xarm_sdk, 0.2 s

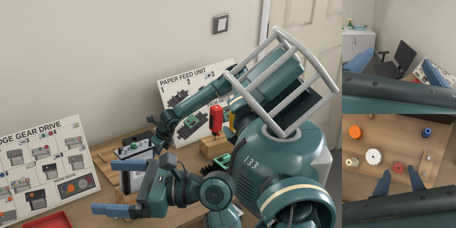R 328 -546 49, 27 -22 -94, -62 -78 0, 40. L 474 295 598, 95 -30 -11, -30 -95 7, 110. Base. Camera 430 1009 1184, -9 -85 -52, -99 11 0
right.set_servo_cartesian([328.3, -546.2, 48.7, 179.9, -20.2, -38.5])
right.set_gripper_position(306)
left.set_servo_cartesian([473.5, 294.6, 597.7, 149.9, -82.5, 12.5])
left.set_gripper_position(850)
base.move(0.0, 0.0, 0.0)

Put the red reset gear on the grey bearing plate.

right.set_servo_cartesian([333.9, -548.6, 41.7, 179.9, -20.2, -38.5])
left.set_servo_cartesian([473.6, 294.7, 597.7, 149.9, -82.5, 12.6])
base.move(-0.1, -0.3, 0.0)
